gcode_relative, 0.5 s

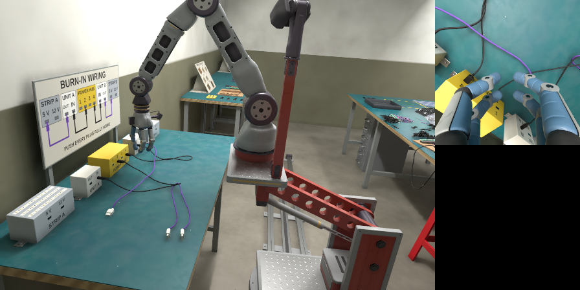R 736 28 109, 1 0 -100, -72 70 -1, 20, tips 19 -18 146, 18 18 146, -18 18 146, -18 -18 147. Base. Camera 363 1203 570, 5 -94 -34, -99 -8 6

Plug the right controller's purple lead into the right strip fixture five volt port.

G91 G1 X4.5 Y136.3 Z0.3 A-3.5 B2.9 C28.8 S20.4
